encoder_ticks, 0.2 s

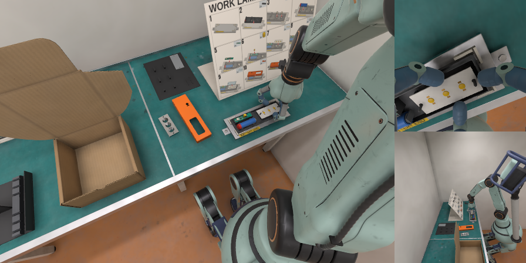R joints 36 2 128 9 39 106, 278 -211 23, -1 -4 -100, -85 -52 3, 43, tips 0 -29 132, 26 15 131, -27 15 132. Torso joints 73. Base. Head -25 63. Camera 64 184 547, 41 -19 -89, -42 -91 0
2463,2073,3508,2152,2486,3249,43,0,-29,132,26,15,131,-27,15,132,73,0,0,2048,1766,2765

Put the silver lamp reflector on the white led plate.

2463,2071,3508,2151,2488,3249,45,0,-31,132,27,15,132,-27,15,132,73,0,0,2048,1767,2764
